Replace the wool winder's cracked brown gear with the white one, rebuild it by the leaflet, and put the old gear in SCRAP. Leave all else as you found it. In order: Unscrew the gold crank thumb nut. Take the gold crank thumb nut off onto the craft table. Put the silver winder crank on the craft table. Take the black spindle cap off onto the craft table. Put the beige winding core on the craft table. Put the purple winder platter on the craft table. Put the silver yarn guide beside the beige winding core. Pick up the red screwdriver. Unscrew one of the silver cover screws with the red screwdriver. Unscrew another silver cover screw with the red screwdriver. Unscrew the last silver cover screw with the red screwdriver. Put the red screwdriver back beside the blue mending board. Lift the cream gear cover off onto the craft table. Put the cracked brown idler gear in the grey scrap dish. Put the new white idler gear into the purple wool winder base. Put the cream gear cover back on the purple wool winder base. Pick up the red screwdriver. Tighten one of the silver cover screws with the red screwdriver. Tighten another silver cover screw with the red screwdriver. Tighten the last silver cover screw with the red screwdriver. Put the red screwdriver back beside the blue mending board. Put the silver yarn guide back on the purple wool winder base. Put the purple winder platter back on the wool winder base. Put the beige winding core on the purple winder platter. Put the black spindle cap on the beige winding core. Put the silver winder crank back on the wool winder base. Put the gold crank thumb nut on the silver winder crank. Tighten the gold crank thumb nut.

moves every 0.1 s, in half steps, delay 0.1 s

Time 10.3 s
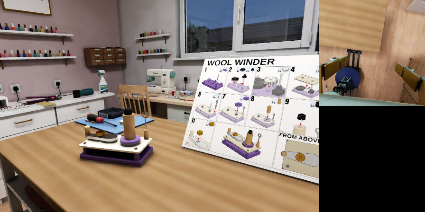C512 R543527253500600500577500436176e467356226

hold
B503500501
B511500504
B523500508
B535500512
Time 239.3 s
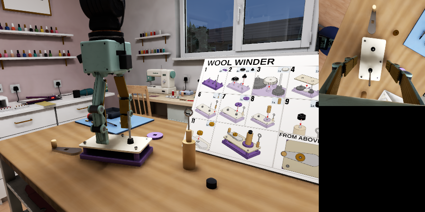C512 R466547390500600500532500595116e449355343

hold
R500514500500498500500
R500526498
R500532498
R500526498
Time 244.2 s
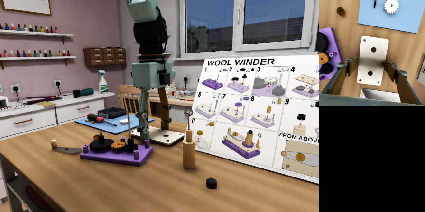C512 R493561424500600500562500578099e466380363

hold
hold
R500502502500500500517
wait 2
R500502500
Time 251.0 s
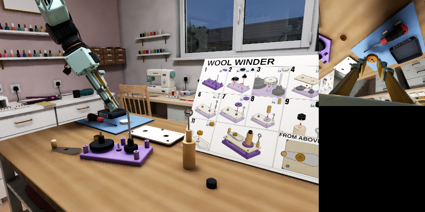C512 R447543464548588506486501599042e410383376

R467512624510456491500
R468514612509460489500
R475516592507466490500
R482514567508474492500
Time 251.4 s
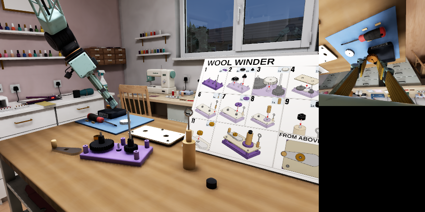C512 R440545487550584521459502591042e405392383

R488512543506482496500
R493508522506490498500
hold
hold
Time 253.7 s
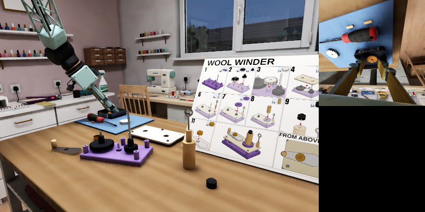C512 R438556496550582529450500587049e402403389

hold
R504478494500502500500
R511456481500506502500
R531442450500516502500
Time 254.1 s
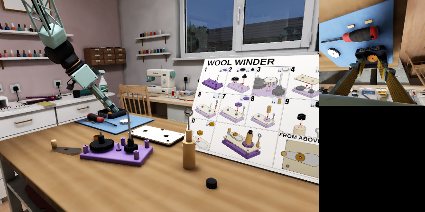C512 R438554495550582528451500587049e403402389

R551450421498528502500
R566472400496538502500
R572494392496542500500
R566516400496540498500
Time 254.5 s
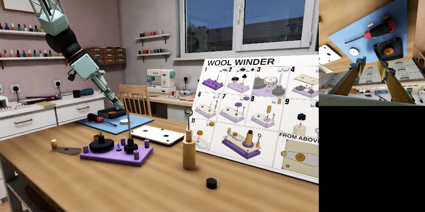C512 R449545478553583519469498595049e407390382

R553526415496534496500
R537530444496524496500
R522530467496516498500
R509520487
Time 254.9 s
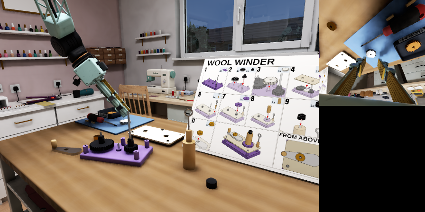C512 R459550462556582508488499599049e412389381

R502508496
hold
hold
hold
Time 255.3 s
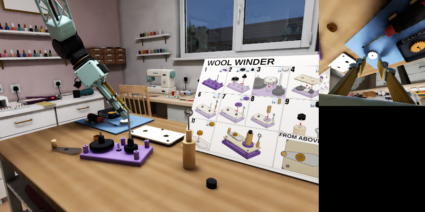C512 R460552461557582505491500600049e412391382

hold
hold
R500516500
R500530500
R502532500
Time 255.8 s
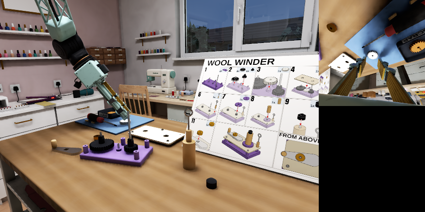C512 R460553461557582505491500600049e412392383

R502518500
R500508500
hold
hold
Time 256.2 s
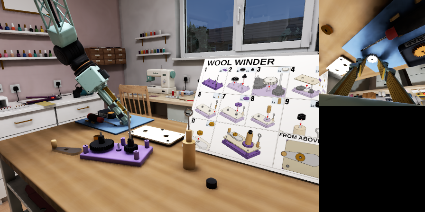C512 R460557462557582505491500600049e413395385

hold
R500500500500500500487
hold
hold
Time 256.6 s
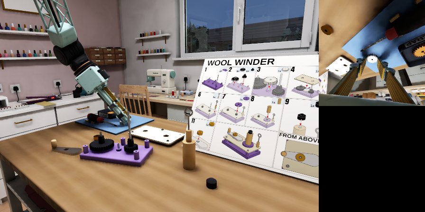C512 R460557462557582505491500600042e412395385

hold
hold
R500500500500500500492
hold
hold
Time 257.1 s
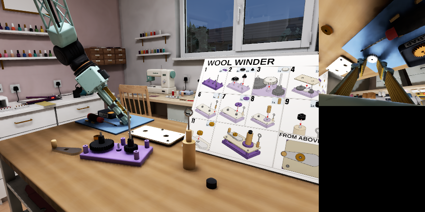C512 R460557461557582505491500600041e412395385

R500488500
R500474496
R502464472500508502500
R507462444500520504500
R511464411500532506500
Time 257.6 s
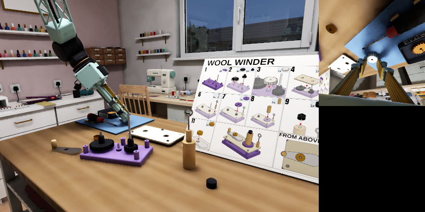C512 R460553459557582504493500600041e413391382

R511470387498540506500
R515478375496544506500
R515482371494546504500
R515488371494548504500
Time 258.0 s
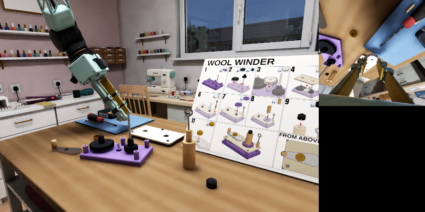C512 R462547438553584494517497599041e416380374

R513490373492548502500
R515494373492548498500
R513500377492546496500
R512506389492540496500
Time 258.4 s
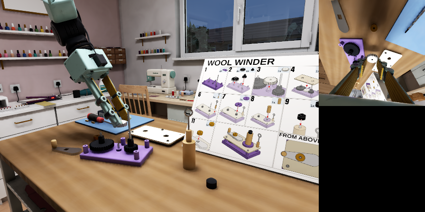C512 R465544411547585477547498588041e421373368

R511510407492534496500
R506514436492524496500
R504518462494516498500
R503512482
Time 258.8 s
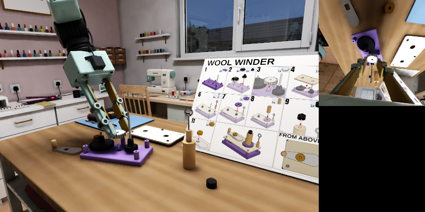C512 R467546392543583464566499575041e425372367

R502506494
hold
hold
hold
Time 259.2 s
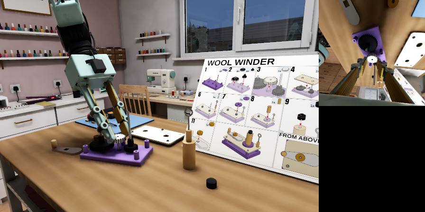C512 R467548390541582461569500573041e426374368

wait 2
R500508498
R500516498
R500518500
R500514500
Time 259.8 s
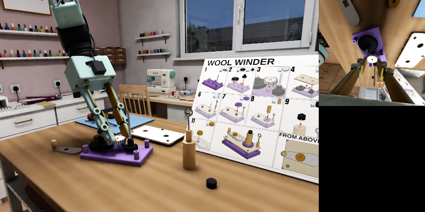C512 R467550389541582461569500573041e427375369

hold
hold
hold
hold
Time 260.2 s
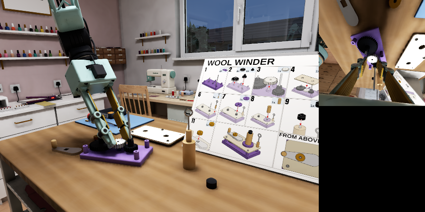C512 R467552389541582461569500573041e427376371

R500506500
R500512500
R500514500
R500510500
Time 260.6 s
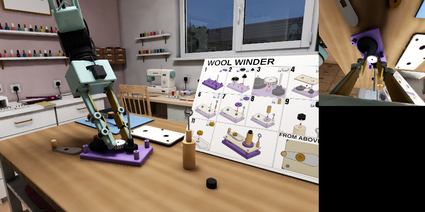C512 R467553389541582461569500573041e427377371

hold
hold
hold
R500500500500500500510
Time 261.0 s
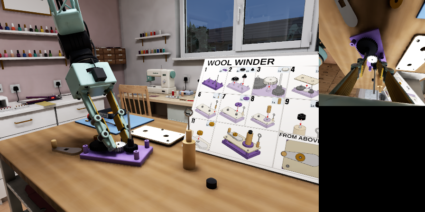C512 R467554389541582461569500573041e427378372

R500500500500500498509
hold
hold
hold
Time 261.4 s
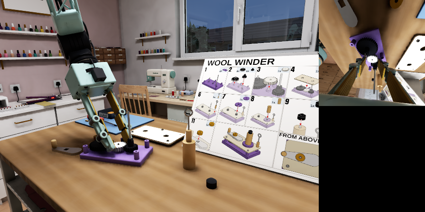C512 R467554389542582461568499573050e426378372

hold
R502482506500500502540
R509464514502500506540
R528456534511498515540
R548462559519496525540
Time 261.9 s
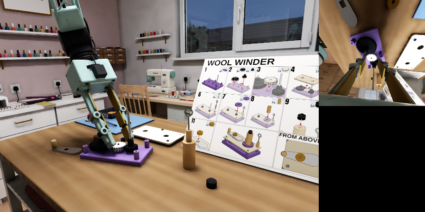C512 R468550391541583462568500573051e427375370

R563478578526496533540
R569498590530494536540
R571518592532494536500
R569526586534494534500
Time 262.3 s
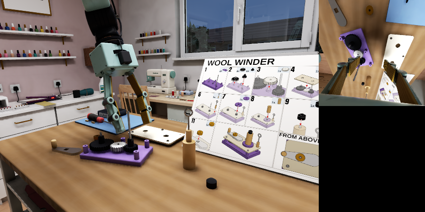C512 R479546405523594476566503575105e443369361

R560532575532494528500
R550534559527496522500
R530532538519498515500
R517528521512498507500
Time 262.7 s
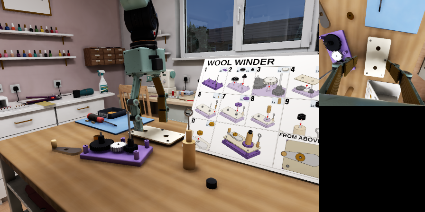C512 R491552421504600494562502578116e461374360

R507516510
R502506502506500500500
hold
hold
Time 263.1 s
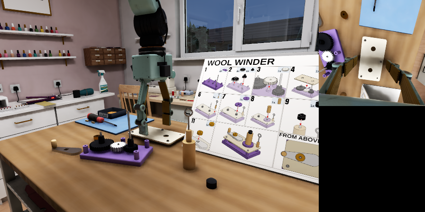C512 R494555424500600499562501579116e465376360

hold
hold
hold
R498516502
R498532504
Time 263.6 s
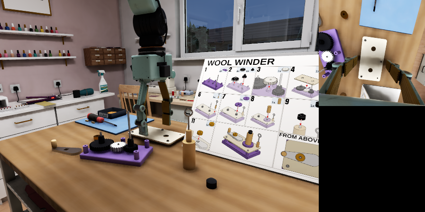C512 R494555424500600500562500579116e465376360

R498534502
R498520500
R500506500
hold
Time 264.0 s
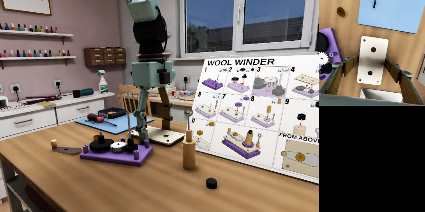C512 R493561424500600500562500579116e466380363

hold
R500500500500500500481
hold
hold
